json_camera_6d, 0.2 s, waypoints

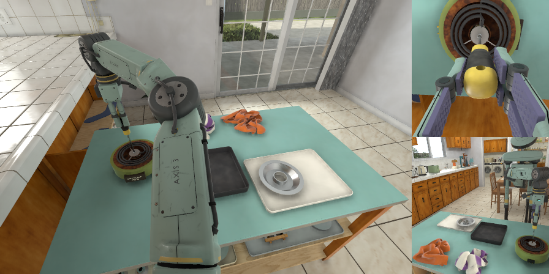R -307 -67 686, 0 77 64, 26 62 -74, 31. Base. Head -22 40. Camera 643, 0 -77 -64
{"arm": {"position": [-0.307, -0.067, 0.686], "rotation": [0.966, -0.167, 0.195, 0.257, 0.621, -0.740], "gripper": 0.031}, "base": [0.000, 0.000, 0.000], "head": [-0.383, 0.698]}

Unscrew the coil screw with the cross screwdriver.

{"arm": {"position": [-0.307, -0.064, 0.689], "rotation": [0.721, -0.444, 0.533, 0.693, 0.457, -0.557], "gripper": 0.000}, "base": [0.000, 0.000, 0.000], "head": [-0.383, 0.697]}
